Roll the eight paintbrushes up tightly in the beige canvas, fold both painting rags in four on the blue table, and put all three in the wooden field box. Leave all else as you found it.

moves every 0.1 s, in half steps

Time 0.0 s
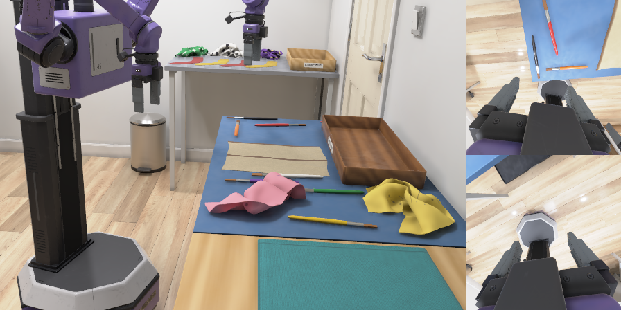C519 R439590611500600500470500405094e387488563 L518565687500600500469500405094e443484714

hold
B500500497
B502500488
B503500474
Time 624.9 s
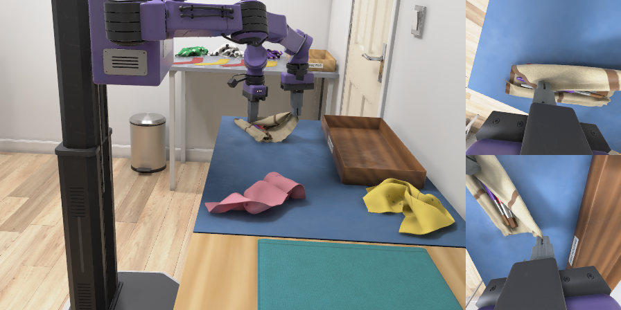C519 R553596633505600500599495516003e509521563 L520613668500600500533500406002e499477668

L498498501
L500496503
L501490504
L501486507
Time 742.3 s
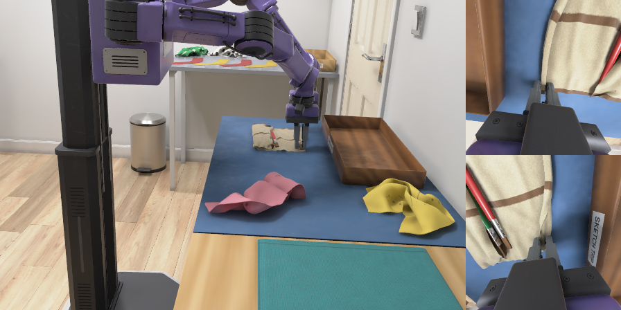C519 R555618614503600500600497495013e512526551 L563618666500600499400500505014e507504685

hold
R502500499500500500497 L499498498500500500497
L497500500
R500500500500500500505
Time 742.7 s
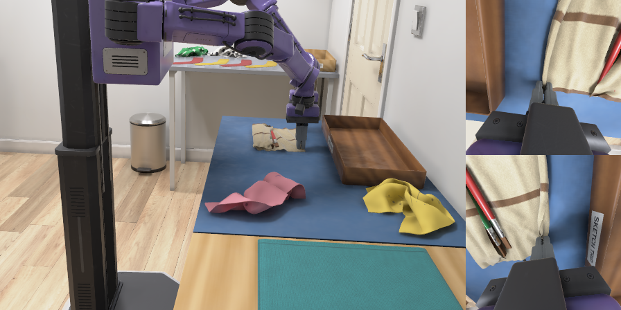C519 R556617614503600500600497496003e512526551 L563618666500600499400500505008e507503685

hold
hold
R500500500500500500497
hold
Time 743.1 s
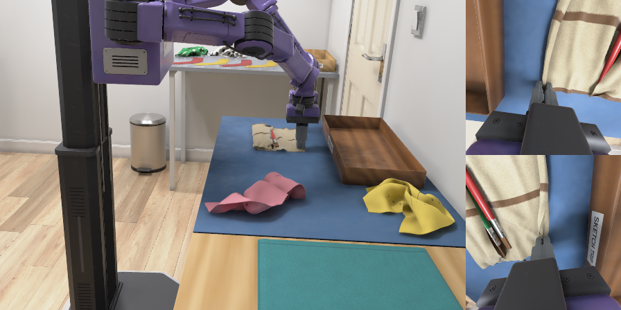C519 R556617614503600500600497496003e512526551 L562618666500600499400500505008e507503685

hold
hold
hold
R500500500500500500506
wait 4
R502498499 L500496500
R504492499 L498492501
R507484496 L497484500
R510476496 L493478501499500498500
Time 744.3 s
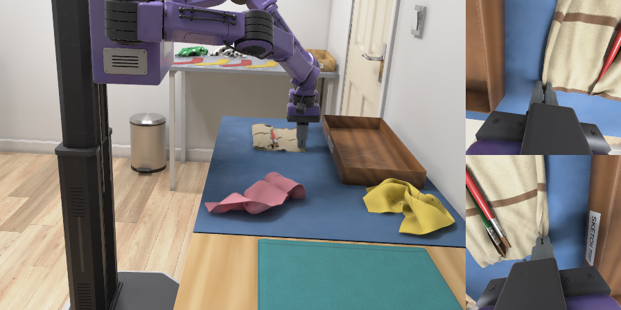C519 R556616614503600500600497496003e512526551 L562617666500600499400500505008e506502685

R509468495e502488487 L490470501497500500500
R507462496 L489466502
R503458497500500497500 L483462502497500500500
R497458500 L480462501496500498500
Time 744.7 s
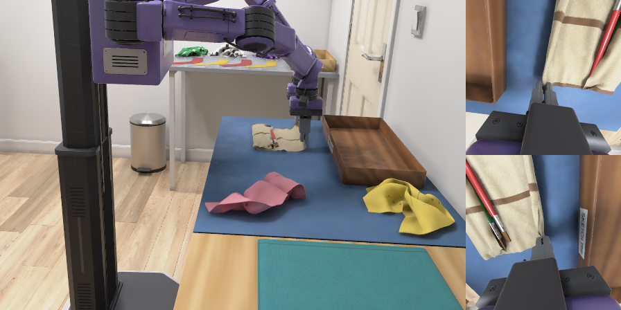C519 R558610613504600500600496495003e513523549 L560612666500600498400500505008e504498687

R487458501499500496500 L474462501
R482460500499500496500 L472464501494500500500
R477462501499500496500 L470466502
R476464500500500497500 L470468502496500498500
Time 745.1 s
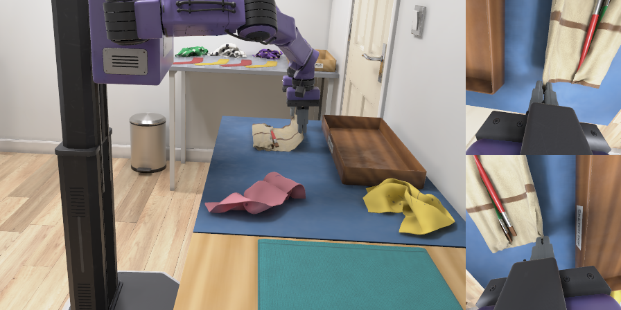C519 R555604613507600499600493495003e513516546 L556606667501600495400501505008e500492691

R472466501502500496500 L469470501496500498500
R469468501500500494500e499466480 L467472502495500497500
R464472502500500494500e498470483 L467474502495500497500
R462474502499500496500e497470487 L467476502
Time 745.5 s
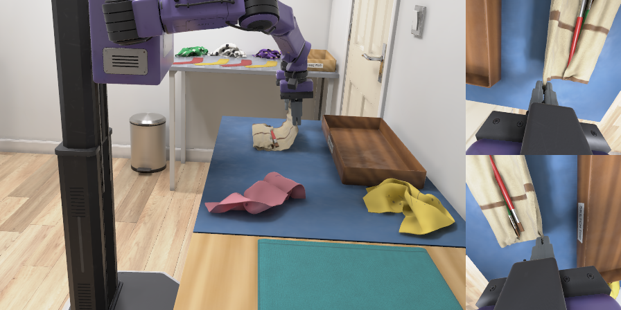C519 R550598614510600500599490495003e513510543 L551601667503600493400503504008e495486694

R460476503499500496500e495468488 L464480502497500497500
R459478501499500496500e495468491 L463482503497500497500
R459480501500500494500e495468494 L462484502496502498500
R459484501500500494500e495472494 L462486502496500498500
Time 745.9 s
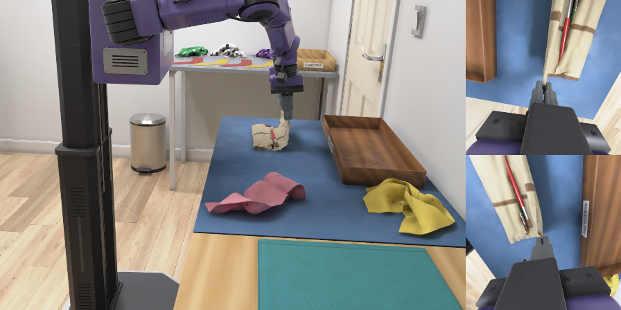C519 R543594614513599500599487495003e512505542 L545597667505599491400505505008e490482697

R462488502499500496500e495476497 L463490500496500498500
R467492502499500496500e496482501 L467492502
R474494501 L476494500499500498500
R483496502 L483496502
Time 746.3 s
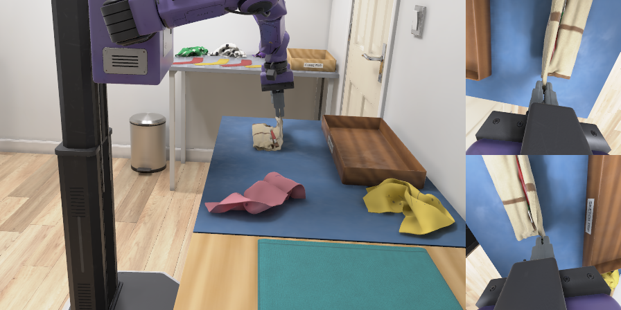C519 R538593614516599499599484495003e511501541 L539596667506599489400507504008e486479699

R490498501
hold
hold
hold
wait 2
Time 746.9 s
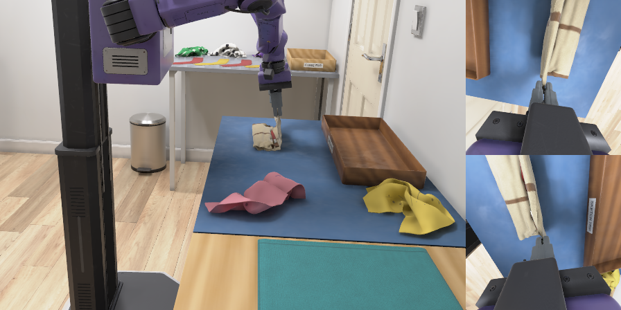C519 R536592614515599500599485495003e511500541 L538596667506599489400507504008e485478699

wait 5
R499496498 L500498500
R497494500499500498500 L497494500
R496488498 L497490500
R494484500500500497500 L494486500497500500500
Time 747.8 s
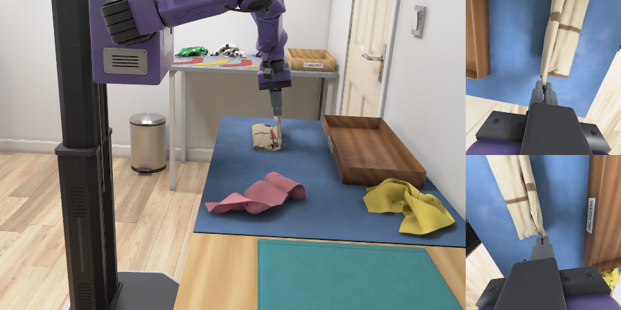C519 R536592614516599499599484495003e511500541 L538595667506599489400507505008e485478699

R492482499 L493484501
R492482499500500497500 L490484501
R489484499 L490486501
R489486499 L489486499498502501500
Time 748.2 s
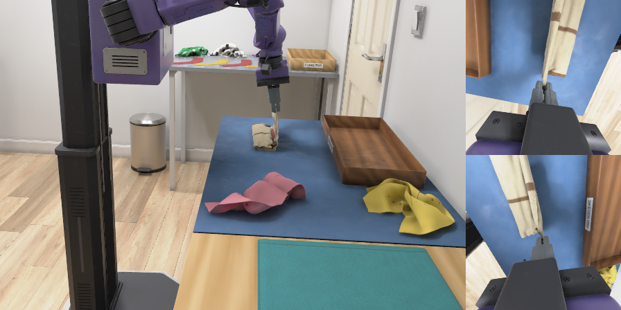C519 R535589614517598499598483495003e510497541 L536592668507599488400507504008e482476701

R489486499500500497500 L487488501
R487486501 L487488501497500500500
R484488500 L486488502497500500500
R483490502499500498500 L484490500497500500500
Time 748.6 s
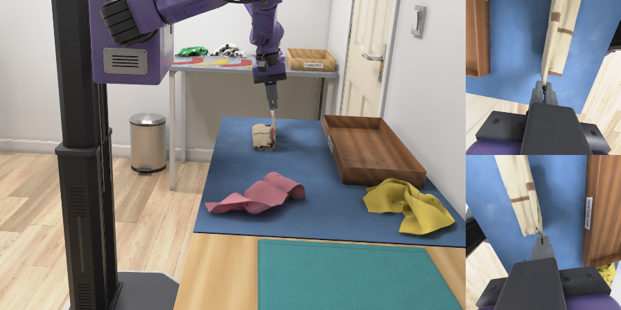C519 R532586614518598500598481495003e509495540 L534590668506599486400507505008e479475702

R486492502 L487492501
R490494501 L490494501
R494496500
L497498500
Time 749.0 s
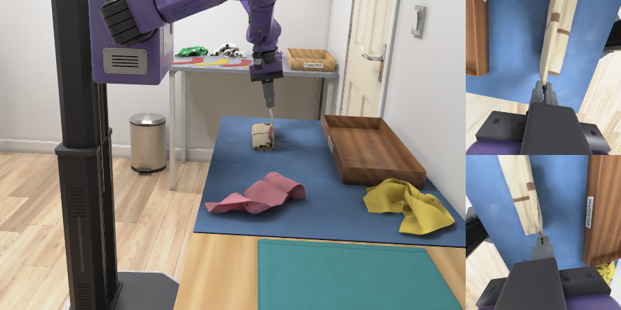C519 R531585614519598499598481496003e509493541 L532589668506599486400507505008e477475703

hold
hold
hold
hold
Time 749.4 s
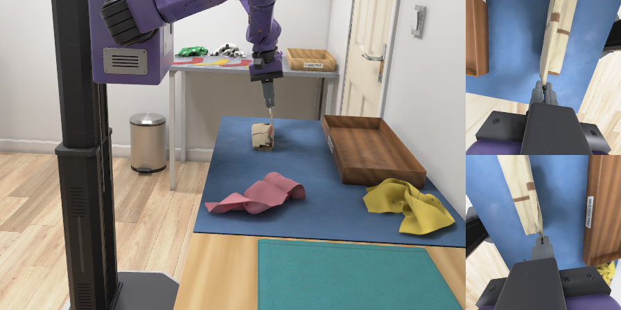C519 R530585614519598499598481496003e509493541 L532589668506599486400507505008e477474703

hold
hold
R500504500502500499500e503508497 L500504500
R499510498500500497500 L500510500
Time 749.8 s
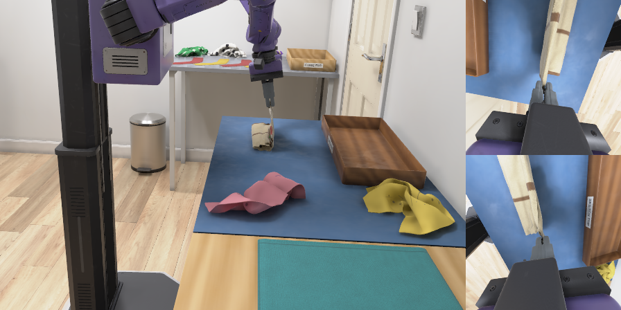C519 R530585614519598499598481496003e509493541 L532589668506599486400507505008e477475703

R497520500 L500522500497500500500
R494528500500500497500 L497530500
R491534502500500497500 L494536500
R487536501499500496500 L493536501497500500500
